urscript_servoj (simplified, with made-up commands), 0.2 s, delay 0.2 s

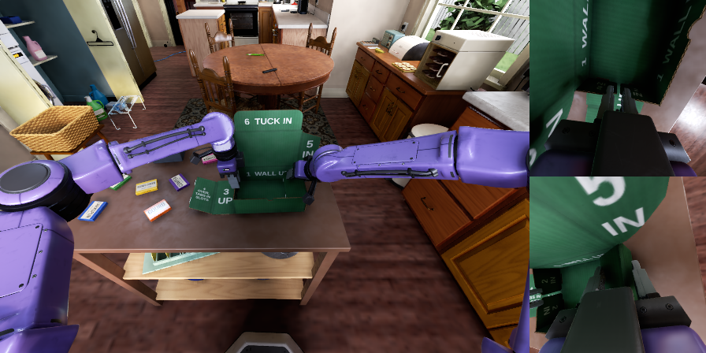R joints 130 24 37 103 -86 -29 88, 607 -96 863, 56 25 -79, 8 -96 -25, 50. L joints 102 32 79 84 -48 -97 -6, 565 112 873, 4 -9 -99, -100 -7 -3, 16. Torso joints 633. Base. Head 2 46. Camera 125 1 1351, 70 2 -71, 3 -100 0
right: servoj([2.2636, 0.4269, 0.6500, 1.7963, -1.5012, -0.5146, 1.5384])
right: rq_move(119)
left: servoj([1.7731, 0.5518, 1.3765, 1.4614, -0.8434, -1.6881, -0.1050])
left: rq_move(210)
set_torso([0.633])
set_base([0.000, 0.000, 0.0000])
set_head([0.0306, 0.7993])

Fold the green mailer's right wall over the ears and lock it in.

right: servoj([2.2609, 0.2261, 0.6081, 1.7427, -1.5051, -0.7187, 1.6418])
right: rq_move(130)
left: servoj([1.7487, 0.5398, 1.3643, 1.4373, -0.8366, -1.6877, -0.1208])
left: rq_move(207)
